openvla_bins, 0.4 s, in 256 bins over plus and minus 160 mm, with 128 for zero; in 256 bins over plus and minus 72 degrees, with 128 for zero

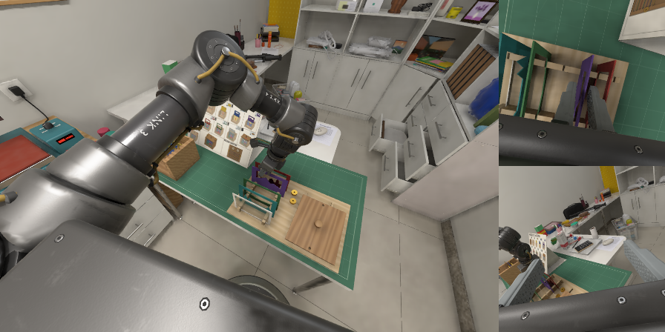R 530 71 283, -27 -68 68, 96 -10 28, 110. L 54 21 669, -28 50 82, 49 -66 57, 17. Base. Head 18 49. Camera 644, 0 -65 -76

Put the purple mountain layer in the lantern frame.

128 128 128 128 128 128 255 127 125 125 128 128 128 0 128 128 128 128 128
